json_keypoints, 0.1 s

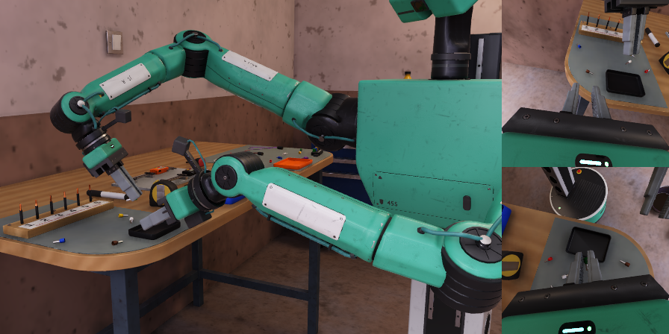R 460 -522 927, -36 44 -82, 81 58 -4, 9. L 529 -387 910, 16 -85 -50, -98 -18 -1, 22. Camera 1104 266 1179, -79 -59 -19, -60 80 0
{"right": {"points": [502.2, -574.5, 1026.1, 447.9, -529.8, 927.8, 471.1, -513.3, 926.6]}, "left": {"points": [510.6, -285.3, 969.9, 508.7, -391.2, 909.6, 550.2, -383.7, 909.8]}}

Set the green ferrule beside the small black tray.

{"right": {"points": [519.1, -533.4, 999.7, 483.9, -481.4, 896.6, 508.9, -472.7, 895.9]}, "left": {"points": [510.7, -285.2, 969.8, 508.8, -391.0, 909.5, 550.3, -383.5, 909.7]}}
